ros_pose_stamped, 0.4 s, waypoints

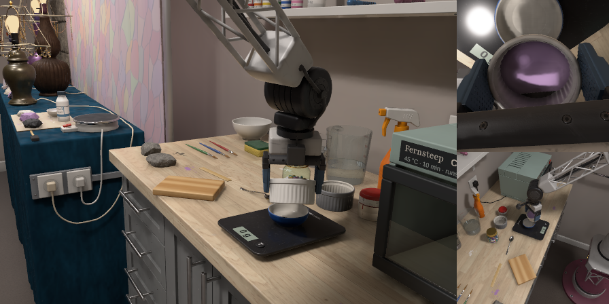R 637 190 1022, 4 6 -100, 84 -54 0, 89. Camera 132 -453 1319, 47 84 -28, 87 -49 1
pose: {position: {x: 0.6371, y: 0.1896, z: 1.0225}, orientation: {x: -0.876, y: -0.481, z: -0.030, w: 0.017}}
gripper: {position: 0.0886}

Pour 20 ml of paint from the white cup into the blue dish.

pose: {position: {x: 0.6365, y: 0.1868, z: 1.0225}, orientation: {x: -0.877, y: -0.480, z: -0.023, w: 0.012}}
gripper: {position: 0.0786}
